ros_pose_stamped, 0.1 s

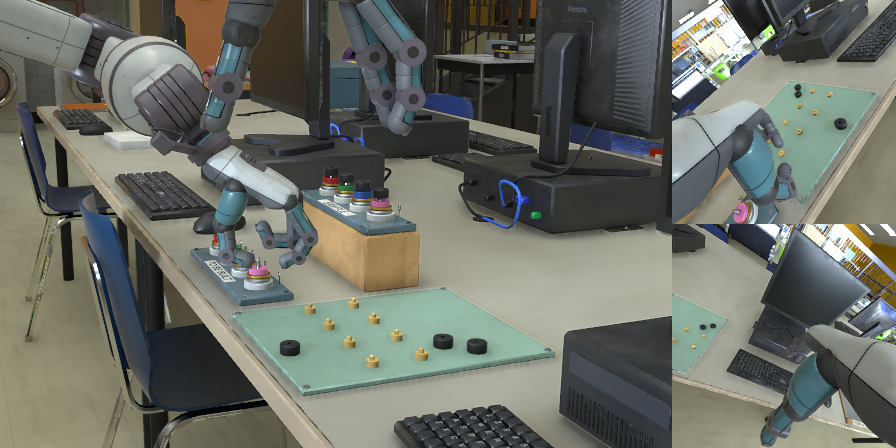R 585 -420 342, 0 0 -100, 100 0 0, 119, tips 21 -14 152, 30 130 154, 6 130 155. L 613 72 72, 3 -1 -100, -97 24 -3, 17, tips 24 -32 133, 26 -85 135, 9 -54 92. Base. Camera 459 -1159 428, 19 95 -23, 98 -20 1
right_pose: {position: {x: 0.5851, y: -0.4198, z: 0.3422}, orientation: {x: 0.707, y: 0.707, z: -0.001, w: 0.000}}
right_gripper: {position: 0.1190}
right_thumb: {thumb_x: 0.0213, thumb_y: -0.0136, thumb_z: 0.1519}
right_index: {index_x: 0.0299, index_y: 0.1296, index_z: 0.1536}
right_middle: {middle_x: 0.0057, middle_y: 0.1302, middle_z: 0.1545}
left_pose: {position: {x: 0.6126, y: 0.0720, z: 0.0721}, orientation: {x: -0.617, y: 0.787, z: -0.012, w: 0.010}}
left_gripper: {position: 0.0170}
left_thumb: {thumb_x: 0.0244, thumb_y: -0.0319, thumb_z: 0.1334}
left_index: {index_x: 0.0257, index_y: -0.0846, index_z: 0.1351}
left_middle: {middle_x: 0.0087, middle_y: -0.0541, middle_z: 0.0924}
base: {forward: 0.0000, left: 0.0000, turn_left: 0.000}

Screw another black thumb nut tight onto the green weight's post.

right_pose: {position: {x: 0.5851, y: -0.4198, z: 0.3421}, orientation: {x: 0.707, y: 0.707, z: -0.001, w: 0.000}}
left_pose: {position: {x: 0.6178, y: 0.0151, z: 0.0701}, orientation: {x: -0.634, y: 0.773, z: -0.013, w: 0.015}}
left_gripper: {position: 0.0175}
left_thumb: {thumb_x: 0.0251, thumb_y: -0.0316, thumb_z: 0.1334}
left_index: {index_x: 0.0258, index_y: -0.0847, index_z: 0.1351}
left_middle: {middle_x: 0.0087, middle_y: -0.0541, middle_z: 0.0926}
base: {forward: 0.0002, left: 0.0001, turn_left: 0.000}
